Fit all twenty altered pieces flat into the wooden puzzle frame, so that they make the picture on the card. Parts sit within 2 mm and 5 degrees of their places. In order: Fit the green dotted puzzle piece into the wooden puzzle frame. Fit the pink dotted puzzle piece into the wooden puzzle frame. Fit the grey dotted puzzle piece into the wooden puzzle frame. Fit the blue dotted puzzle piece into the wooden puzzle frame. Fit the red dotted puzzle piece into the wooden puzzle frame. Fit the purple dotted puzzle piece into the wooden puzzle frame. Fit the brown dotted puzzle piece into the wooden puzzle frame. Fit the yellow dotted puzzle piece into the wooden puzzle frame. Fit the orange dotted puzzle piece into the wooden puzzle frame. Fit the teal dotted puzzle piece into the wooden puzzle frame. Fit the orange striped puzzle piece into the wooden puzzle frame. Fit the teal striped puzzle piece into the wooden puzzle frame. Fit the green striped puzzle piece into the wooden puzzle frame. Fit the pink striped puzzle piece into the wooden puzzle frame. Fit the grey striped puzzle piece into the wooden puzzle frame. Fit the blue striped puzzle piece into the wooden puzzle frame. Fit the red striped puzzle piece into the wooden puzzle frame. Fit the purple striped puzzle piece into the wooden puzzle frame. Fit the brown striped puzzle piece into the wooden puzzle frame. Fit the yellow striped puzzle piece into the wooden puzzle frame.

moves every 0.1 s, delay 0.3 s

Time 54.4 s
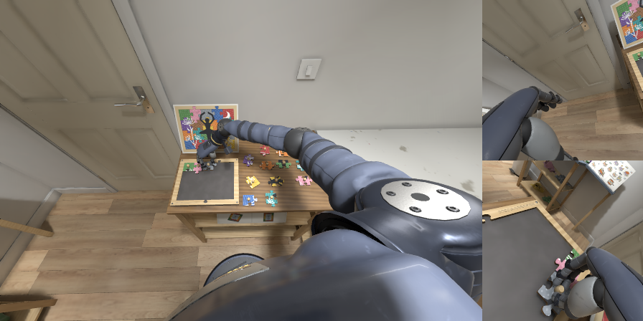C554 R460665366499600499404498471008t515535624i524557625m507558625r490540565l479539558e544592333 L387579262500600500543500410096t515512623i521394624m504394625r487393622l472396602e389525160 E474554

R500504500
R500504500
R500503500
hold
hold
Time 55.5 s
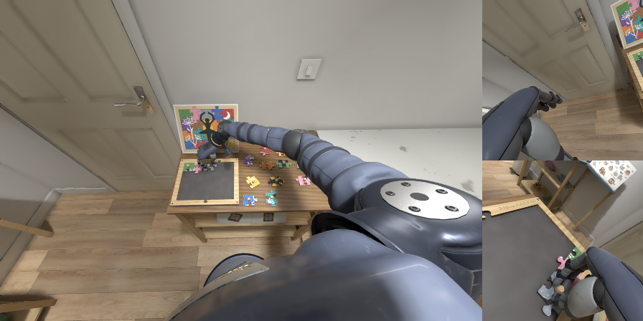C554 R461668366499600499404499471008t515535624i524557625m507558625r490540565l479539558e542593332 L387579262500600500543500410096t515512623i521394624m504394625r487393622l472396602e389525160 E474554

Rt500499500i500501500m500501500
Rt500498500i500503500m500503500
Rt500496500i500504500m500504500
R500498500t500495500i500507500m500505500
R500490500m500504500r500500501l500500501
R502482500
R509483501500502500500t500499500
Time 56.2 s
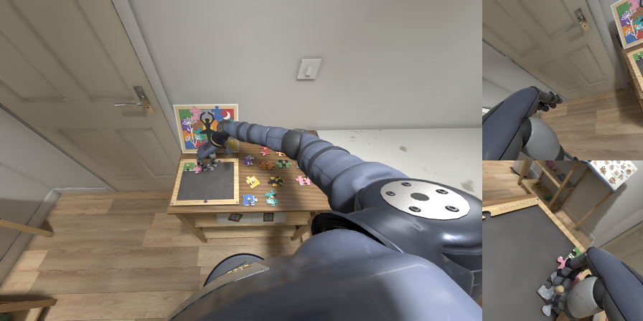C554 R460667366500600499404499471012t515533624i524559625m507561625r490540565l479539558e542593332 L387579262500600500543500410096t515512623i521394624m504394625r487393622l472396602e389525160 E474554

R519489504500505500500e525492504
R533490508500510500500i500501500e539491503
R545489513500514500500e550490500
R553491516500516500500e551490497
R554494518499516500500e547490493
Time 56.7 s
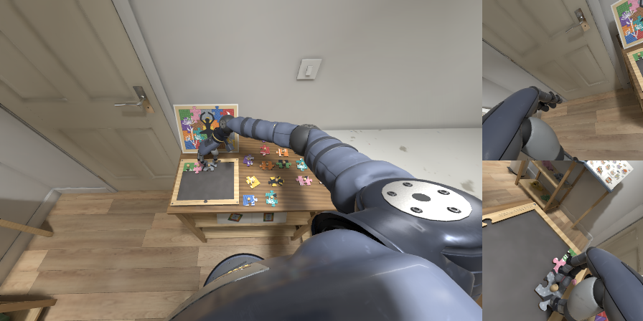C554 R464661366500600499403500474021t515529624i524565625m507565625r490540566l479539559e550590334 L387579262500600500543500410096t515512623i521394624m504394625r487393622l472396602e389525160 E474554

R553497519499516500500e542491491
R552499521500517500500e538491490
R551500522500517500500e533491489
R551501523500516500500e528492489
R551501524500516500500e525492490
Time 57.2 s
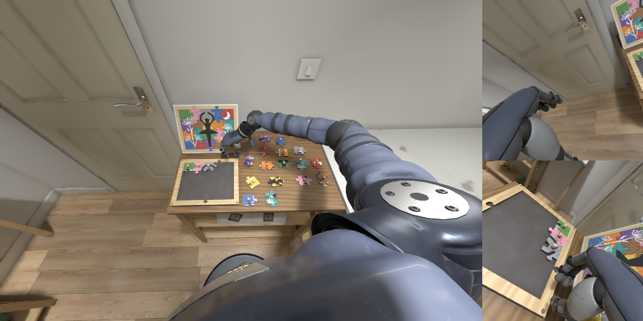C554 R491657375500600499400500503022t515529624i524565625m507565625r490540566l479539559e575585332 L387579262500600500543500410096t515512623i521394624m504394625r487393622l472396602e389525160 E474554

R551501526500516499500
R550501527500516499500
R549502527500517500500
R549504528500517500500
R549506529501516500500
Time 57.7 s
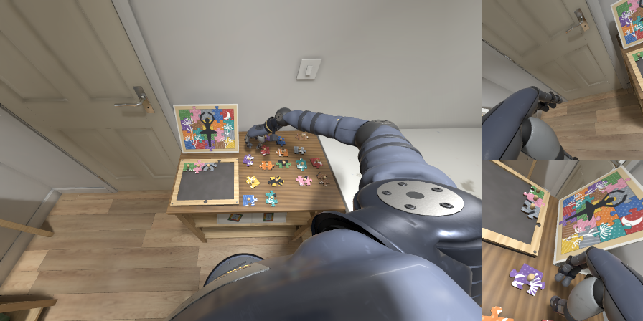C554 R519657388500600499406500533022t515529624i524565625m507565625r490540566l479539559e590580326 L387579262500600500543500410096t515512623i521394624m504394625r487393622l472396602e389525160 E474554

R547509529501516499500
R542512528500515499500e492504503
R531512522500511500500
R520508515501507500500
R509505507501504499500
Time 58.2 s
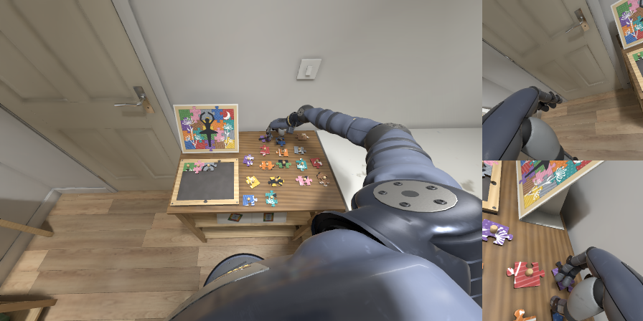C554 R546660403499600500421500561022t515529624i524565625m507565625r490540566l479539559e594581323 L387579262500600500543500410096t515512623i521394624m504394625r487393622l472396602e389525160 E474554

hold
hold
hold
R500507500
R501514500t500504500i500497500m500496500
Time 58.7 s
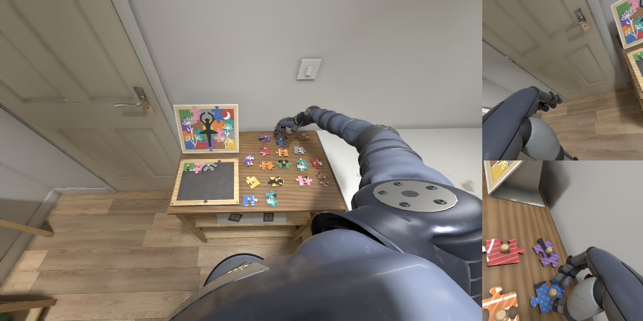C554 R556664410500600500429500570022t515529624i524565625m507565625r490540566l479539559e590583325 L387579262500600500543500410096t515512623i521394624m504394625r487393622l472396602e389525160 E474554

R500515500t500505500i500496500
R500511500i500496500m500495500
R500506499t500504500i500496500m500495500
Rt500504500i500496500m500495500
R500500500t500504500i500496500m500495500
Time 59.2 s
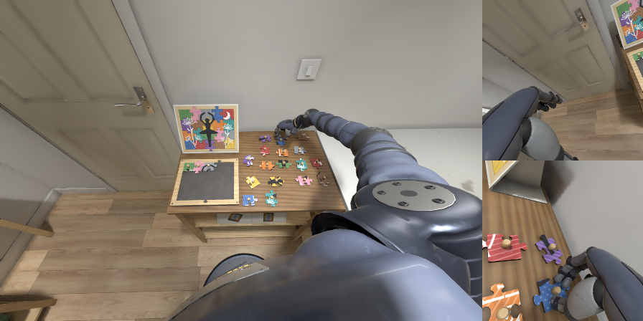C554 R556668410500600500429500570016t515532624i524563625m507562625r490540566l479539559e588586325 L387579262500600500543500410096t515512623i521394624m504394625r487393622l472396602e389525160 E474554

Rt500499500i500496500m499500500
Ri500496500
R500499500
R500494500t500503500i499501500m500498500
R500487500r500500499
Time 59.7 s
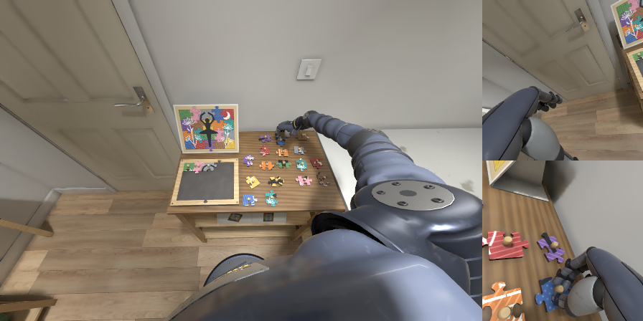C554 R556670410500600500429500570008t515535625i524557625m507557626r490540566l479539559e587587325 L387579262500600500543500410096t515512623i521394624m504394625r487393622l472396602e389525160 E474554

R500480500l500500499
R501477500t500503499m500498499
R500484500
hold
hold
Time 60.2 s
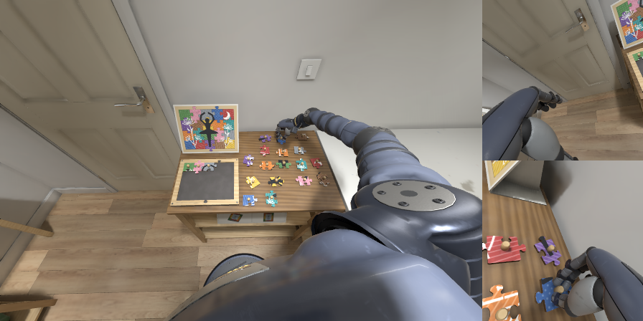C554 R556665410500600500429500570008t515535625i523557625m506558626r490540565l479539559e590584325 L387579262500600500543500410096t515512623i521394624m504394625r487393622l472396602e389525160 E474554

R500500500
R499499499
R494497494
R486496488500499500500
R473495479500498500500e513487495
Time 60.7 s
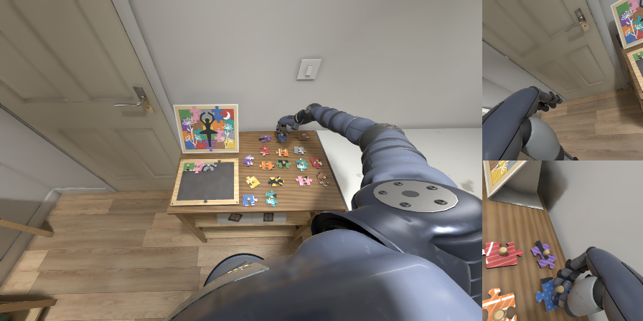C554 R556661410500600500429500570007t516535625i523557625m506557626r490540565l478539558e592582324 L387579262500600500543500410096t515512623i521394624m504394625r487393622l472396602e389525159 E474554

R462494471500498501500
R456494467501498501500
R453496467501498500500
R451498468500498500500
R451499469500498501500
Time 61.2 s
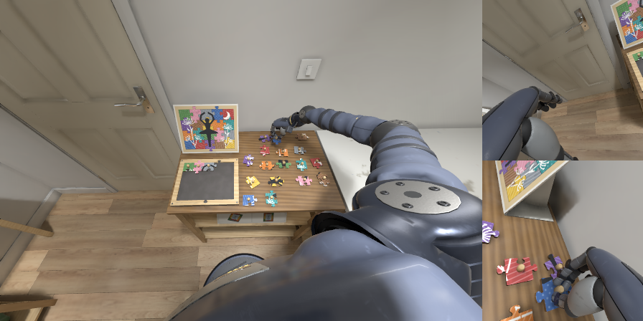C554 R545658402500600501427499569007t516535625i523557625m506557626r490540565l478539558e597577323 L387579262500600500543500410096t515512623i521394624m504394625r487393622l472396602e389525160 E474554

R450499471500498501500
R450500472500498501500
R449500473501498500500
R449500474501498500500e477515508
R447500476501498501500e473516509
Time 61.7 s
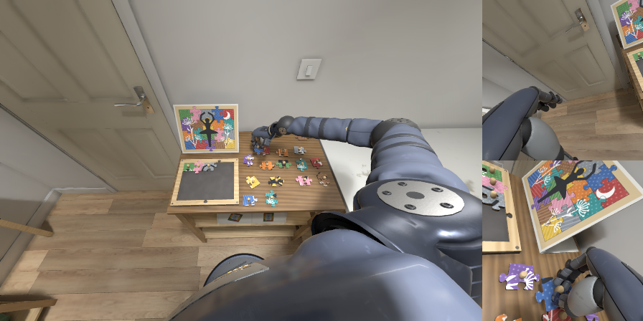C554 R519657385499600502424498566007t516535625i523557625m506557626r490540565l478539558e596577324 L387579262500600500543500410096t515512623i521394624m504394625r487393622l472396602e389525160 E474554

R447502478501498501500e469518508
R448504480501498500500
R451505483501498500500
R462508488
R476509493500499500500
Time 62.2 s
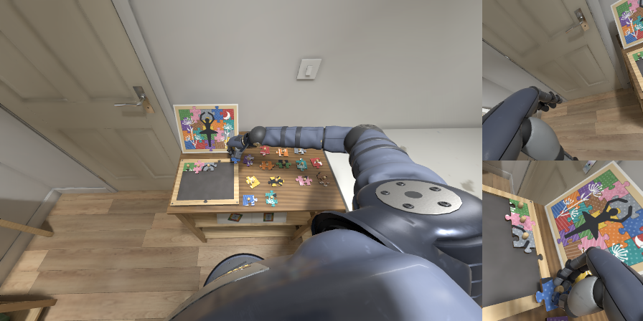C554 R490658371498600504422496563007t516535625i523557625m506557626r490540565l478539558e582586328 L387579262500600500543500410096t515512623i521394624m504394625r487393622l472396602e389525160 E474554

R489511497
R497512499
R501510500
R500506500
R500503500
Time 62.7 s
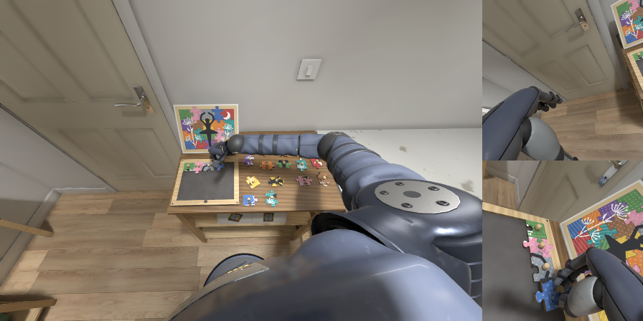C554 R473662366498600504421496561007t516535625i523557625m506557626r490540565l478539558e568594329 L387579262500600500543500410096t515512623i521394624m504394625r487393622l472396602e389525160 E474554

hold
hold
hold
R500501499501500500500
R500503499501499501500
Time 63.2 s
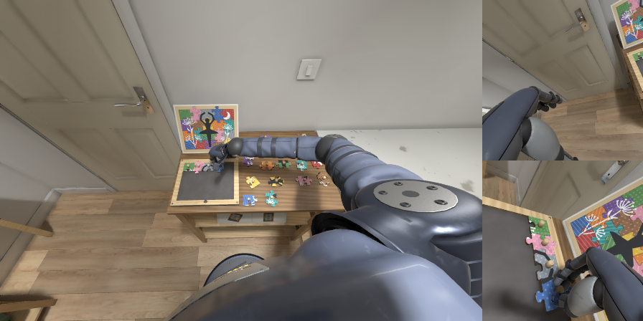C554 R473665366498600504421496561007t516535625i523557625m506557626r490540565l478539558e568595329 L387579262500600500543500410096t515512623i521394624m504394625r487393622l472396602e389525160 E474554

R500504500
R501504501
R500504500
R500503500
R500502500
hold
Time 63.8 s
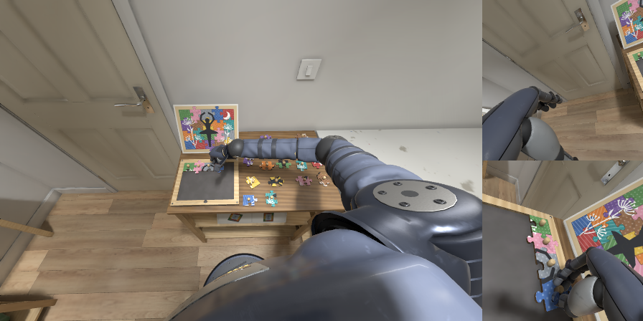C554 R473667366497600505420495560007t516535625i523557625m506557626r490540565l478539558e568596328 L387579262500600500543500410096t515512623i521394624m504394625r487393622l472396602e389525160 E474554

hold
R500499500t499501500
Rt500501500m500499500
Rt500499500i500501500m500501500
Rt500498500i500503500m500502500
Rt500497500i500504500m500504500
R500498500t500495500i500505500m500505500
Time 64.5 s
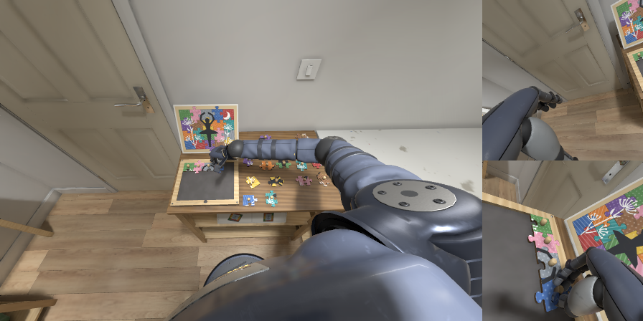C554 R473668366497600505420495560008t516535625i523557625m506558626r490540565l478539558e567596328 L387579262500600500543500410096t515512623i521394624m504394625r487393622l472396602e389525160 E474554

R500490500t500495500i500505500m500506500r500500501l500500501
R502482500
R509483500500499500500
R520489501500497499500e519485503
R536490503500494499500
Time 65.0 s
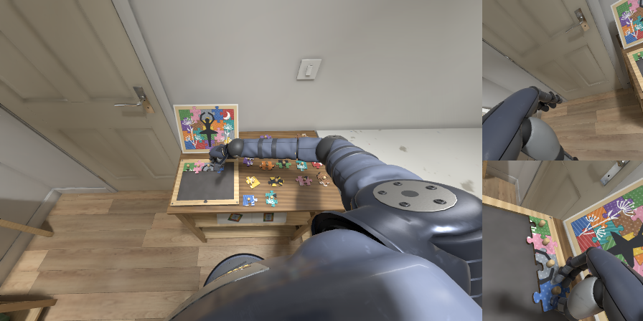C554 R473665366497600505420495560020t515529625i523564625m506564626r490540565l478539559e568596328 L387579262500600500543500410096t515512623i521394624m504394625r487393622l472396602e389525160 E474554

R550489504499491499500
R557492504499490500500
R559494504499490500500
R560497503499490499500
R559498504499489499500
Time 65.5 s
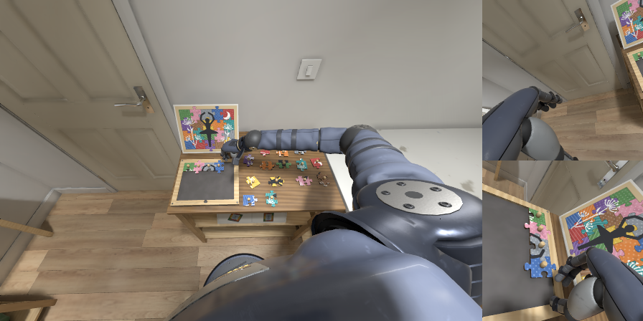C554 R491658367498600505414496551022t515528625i523565625m506566626r490540566l478539559e582586328 L387579262500600500543500410096t515512623i521394624m504394625r487393622l472396602e389525160 E474554

R559500504499489499500
R560500505499490499500
R560501504499490499500
R559500504499489500500
R559501504499489500500
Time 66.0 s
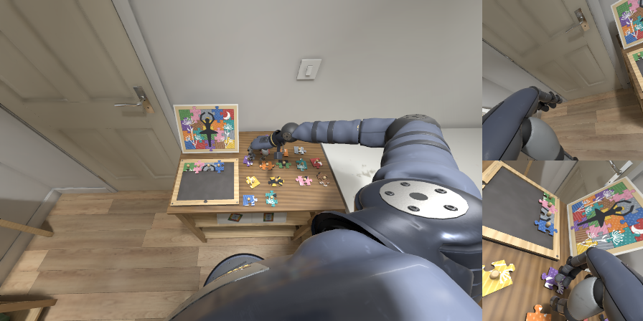C554 R523657369499600504406498534022t515528625i523565625m506566626r490540566l478539559e602572321 L387579262500600500543500410096t515512623i521394624m504394625r487393622l472396602e389525160 E474554

R559501505499489500500
R559502504499489499500
R559502504499490499500
R559504504499490499500
R558507504499489500500e496504503
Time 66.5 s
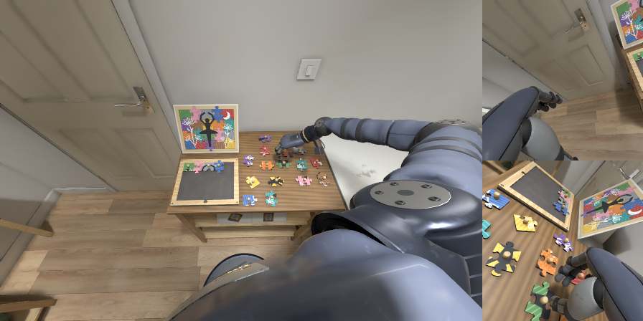C554 R555657371499600502401498515022t515528625i523565625m506566626r490540566l478539559e612568312 L387579262500600500543500410096t515512623i521394624m504394625r487393622l472396602e389525160 E474554

R557510504499489500500
R553511505500491499500
R541512503500493499500
R527509502500495499500
R513505501
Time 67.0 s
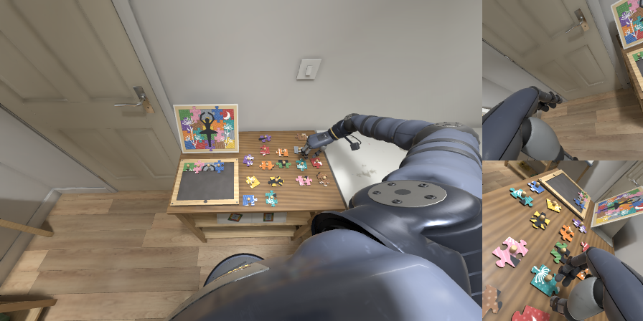C554 R587660373499600500400499496022t515528625i523565625m506566626r490540566l478539559e611569311 L387579262500600500543500410096t515512623i521394624m504394625r487393622l472396602e389525160 E474554

hold
hold
hold
R500507500
R500514500t500506500i500496500m500495500
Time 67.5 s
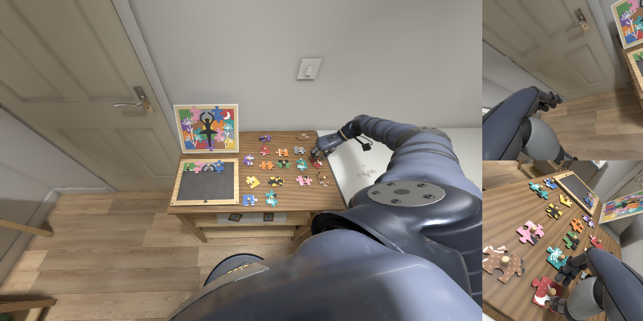C554 R597664373499600500400499490022t515528625i523565625m506566626r490540566l478539559e606576315 L387579262500600500543500410096t515512623i521394624m504394625r487393622l472396602e389525160 E474554

R499515500t500507500i500495500m500494500
R500511500t500507500i500495500m500494500
R500506499t500506500i500495500m500494500
Rt500506500i500495500m500494500
Rt500501499i500494500m500498499
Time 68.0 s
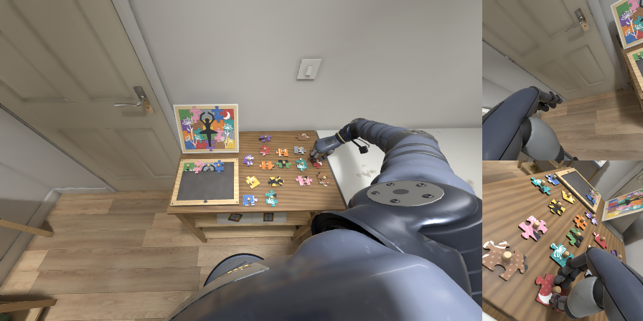C554 R597669374499600500400499490012t515534625i523561626m506561626r490540566l478539559e604579316 L387579262500600500543500410096t515512623i521394624m504394625r487393622l472396602e389525159 E474554

Rt500503498i500499499m500498498
Rr500500499
Rt500504499l501500499
R500494500
R500487500
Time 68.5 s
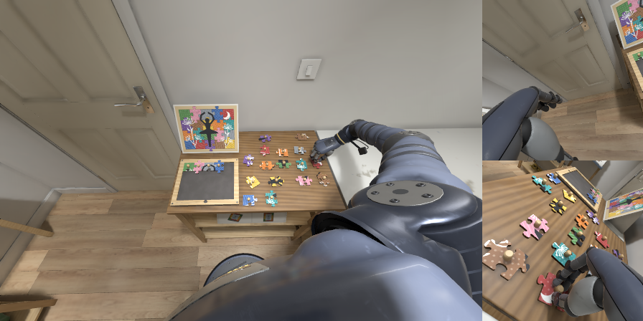C554 R597670373500600501400500490007t515536625i524557626m506557626r490540566l478539559e603580316 L387579262500600500543500410096t515512623i521394624m504394625r487393622l472396602e389525160 E474554

R500479500
R500476500
R500484500
R500494500
R500499500499500500500
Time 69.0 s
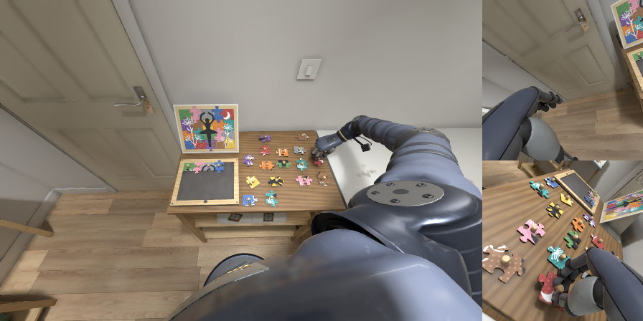C554 R597663373500600501400500490007t515536625i524558625m506558626r490540565l479539558e606576315 L387579262500600500543500410096t515512623i521394624m504394625r487393622l472396602e389525160 E474554

R500500500
hold
R498500500
R491498500500504500500
R481496499500508500500
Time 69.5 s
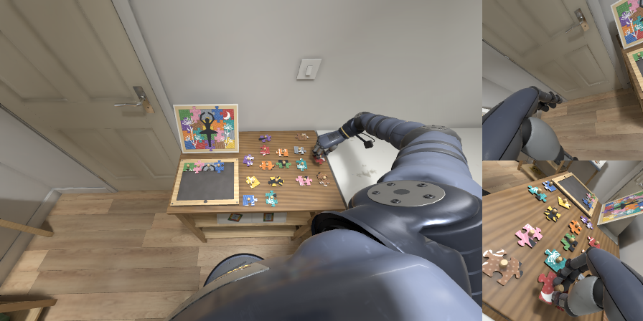C554 R597660373500600500400500490007t515536625i524558625m506558626r490540565l479539558e608573313 L387579262500600500543500410096t515512623i521394624m504394625r487393622l472396602e389525159 E474554

R465495497500515500500
R450494496500522500500
R442494495500525500500e512479490
R442496495500525500500
R449498496501522500500
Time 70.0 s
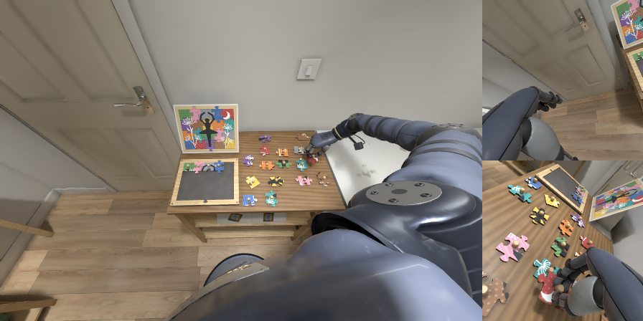C554 R585659373500600499400500507007t515536625i524558625m506558626r490540565l479539558e612569310 L387579262500600500543500410096t515512623i521394624m504394625r487393622l472396602e389525159 E474554

R458499497501519500500
R462499497500517500500
R465499498500515501500
R469499498500514501500
R472499497500513500500
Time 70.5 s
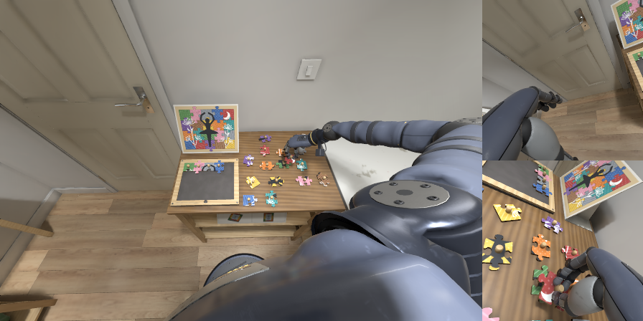C554 R559658371501600500411501546007t515536625i524558625m506558626r490540565l479539558e615563308 L387579262500600500543500410096t515512623i521394624m504394625r487393622l472396602e389525160 E474554

R472499497500512500500
R469500498500513500500
R465501498500516500500e489521507
R461500498501517500500e486527507
R456500498501520499500e479533510
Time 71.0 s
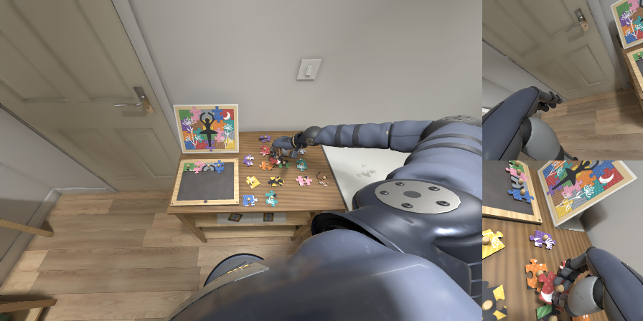C554 R542657369501600499425501566007t515536625i524558625m506558626r490540565l479539558e612565311 L387579262500600500543500410096t515512623i521394624m504394625r487393622l472396602e389525160 E474554

R448499498501524499500
R442500496500526500500
R440501496500526500500
R440503496501526499500
R442505496501526499500e431536513
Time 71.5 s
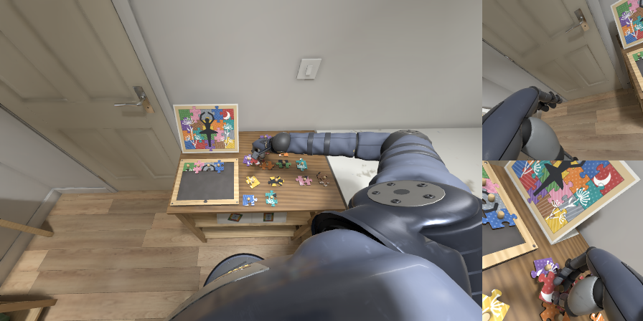C554 R517657368501600499455501589007t515536625i524558625m506558626r490540565l479539558e602580317 L387579262500600500543500410096t515512623i521394624m504394625r487393622l472396602e389525160 E474554

R450507496500522499500e437526508
R465508497500515499500
R481510498500508499500
R493512499501503500500
R500511500
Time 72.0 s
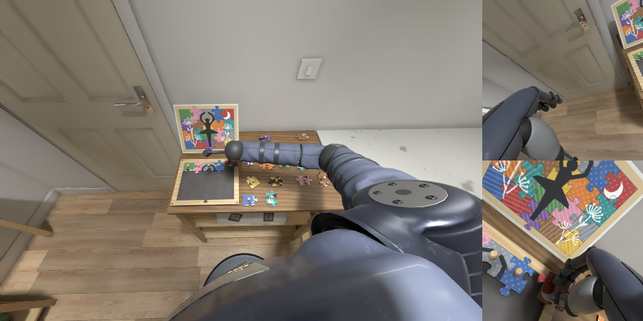C554 R488660366501600499497501600007t515536625i524558625m506558626r490540565l479539558e570601324 L387579262500600500543500410096t515512623i521394624m504394625r487393622l472396602e389525160 E474554

R501509500500500500500
R500505500
hold
hold
hold
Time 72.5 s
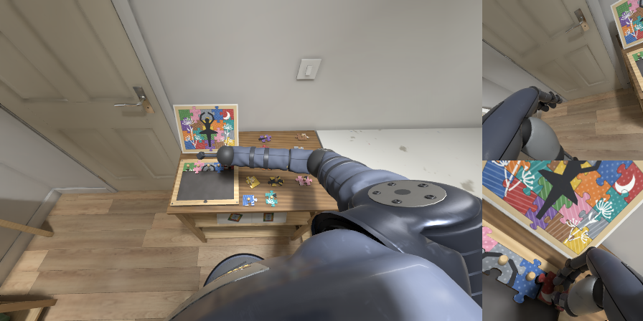C554 R485665366501600499502501600007t515536625i524558625m506558626r490540565l479539558e562604323 L387579262500600500543500410096t515512623i521394624m504394625r487393622l472396602e389525160 E474554

R501500500
hold
hold
R500501499
R500503499500499499500
R500504499
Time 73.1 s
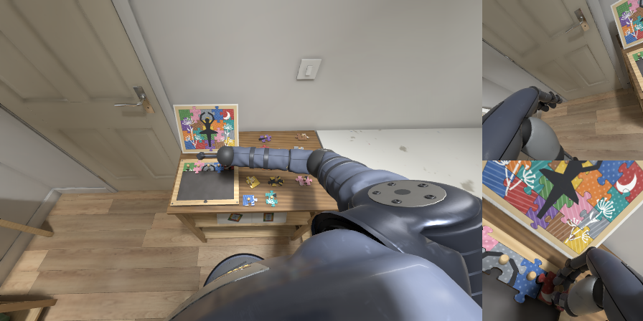C554 R485665366501600499502501600007t515536625i524558625m506558626r490540565l479539558e562605323 L387579262500600500543500410096t515512623i521394624m504394625r487393622l472396602e389525160 E474554

R500504500
R500504500
R500503500
hold
hold
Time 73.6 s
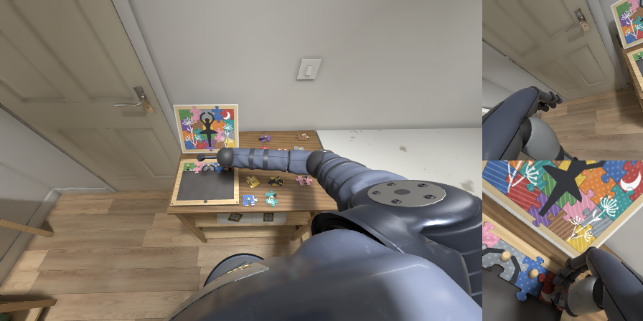C554 R485667366502600499501501600007t515536625i524558625m506558626r490540565l479539558e562605322 L387579262500600500543500410096t515512623i521394624m504394625r487393622l472396602e389525160 E474554

R500500500
hold
Rt500502500m500499500
R500499501t500501500
Rt500499500i500501500m500501500
Rt500498500i500503500m500502500
Rt500497500i500504500m500504500
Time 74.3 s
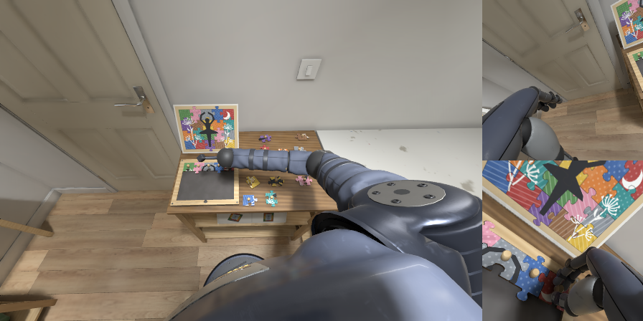C554 R485668366502600499501501600007t515536625i524558625m506558626r490540565l479539558e562605322 L387579262500600500543500410096t515512623i521394624m504394625r487393622l472396602e389525160 E474554

Rt500496500i500505500m500505500
R500498500t500494499i500504500m500506499r500500501l500500501
R500490499i500503500
R501481500t500497500m500502500
R507482503500496500500
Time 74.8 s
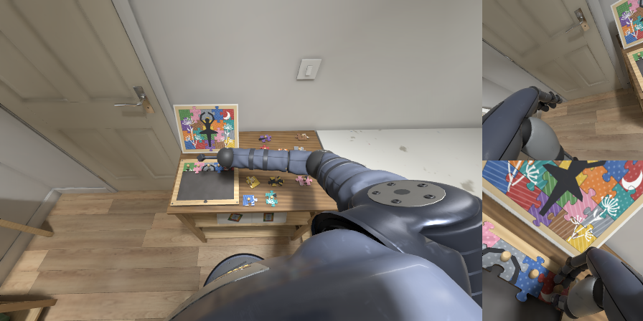C554 R485668366502600499501501600016t515532625i524563625m506563626r490540565l479539558e562605322 L387579262500600500543500410096t515512623i521394624m504394625r487393622l472396602e389525160 E474554

R515488506500489500500
R527493512500480501500e540478504
R537497517499473502500
R542502519499470502500
R540505518500470502500
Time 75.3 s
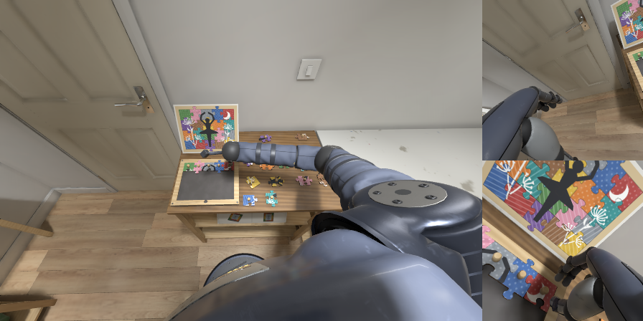C554 R490660368502600500490500599022t515528625i524565625m506566625r490540566l479539559e568602324 L387579262500600500543500410096t515512623i521394624m504394625r487393622l472396602e389525160 E474554

R531508514500477501500
R520509509500485501500
R509507504500493501500
R503503502
R500501500500500500500
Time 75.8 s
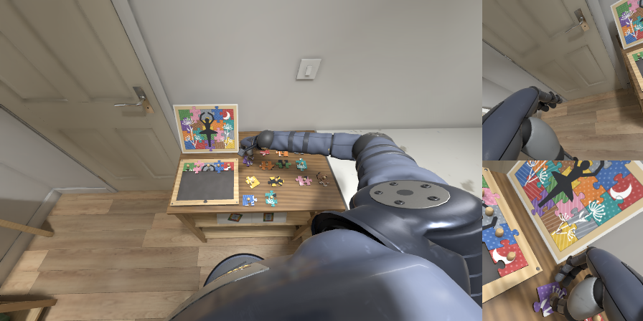C554 R508662376500600500445500583022t515528625i524565625m506566625r490540566l479539559e589588323 L387579262500600500543500410096t515512623i521394624m504394625r487393622l472396602e389525160 E474554

R500500500
R500501500
R500507500
R501513500t500506500i500497500m500495500
R501514500i500496500
R500511500t500506500i500496500m500494500
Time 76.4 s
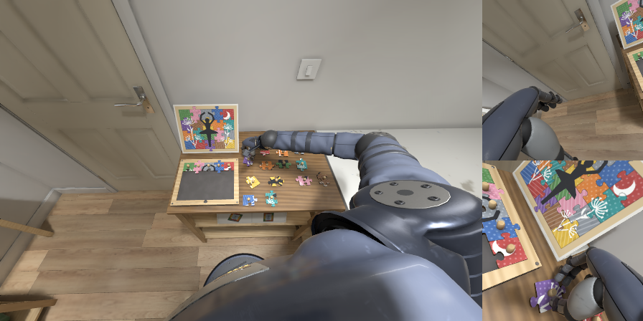C554 R510664377500600500442500581022t515528625i524565625m506566625r490540566l479539559e591587322 L387579262500600500543500410096t515512623i521394624m504394625r487393622l472396602e389525160 E474554

R499506500t500506500i500496500m500494500
R500502500t500505500i500496500m500494500
Rt500501499i500495500m500497499
Ri500495500m500500499
Rt500504499i499500500m500498499
